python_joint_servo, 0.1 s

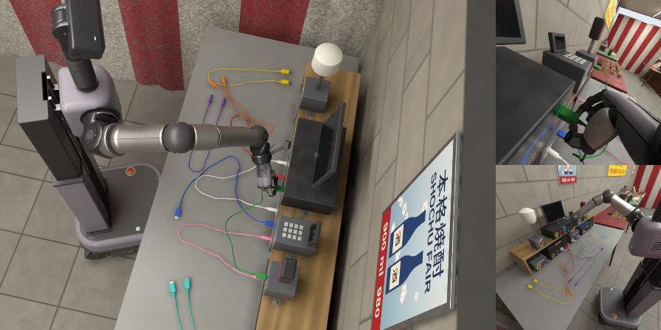R joints 127 23 17 80 94 71 -16, 587 -354 226, 43 -24 -87, -42 -91 4, 7, tips 13 24 91, 15 49 94, 5 38 53, -9 36 47. Torso joints 794. Base. Camera 253 -946 1816, 15 40 -91, 98 -21 7
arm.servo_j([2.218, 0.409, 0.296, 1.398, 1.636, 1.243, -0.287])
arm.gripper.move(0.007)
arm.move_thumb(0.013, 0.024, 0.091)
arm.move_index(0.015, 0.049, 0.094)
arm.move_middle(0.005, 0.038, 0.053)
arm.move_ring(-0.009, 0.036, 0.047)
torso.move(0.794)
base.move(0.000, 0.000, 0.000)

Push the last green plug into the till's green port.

arm.servo_j([2.212, 0.408, 0.298, 1.386, 1.639, 1.244, -0.295])
arm.gripper.move(0.000)
arm.move_thumb(0.013, 0.029, 0.087)
arm.move_index(0.017, 0.038, 0.087)
arm.move_middle(0.005, 0.037, 0.053)
arm.move_ring(-0.009, 0.037, 0.046)
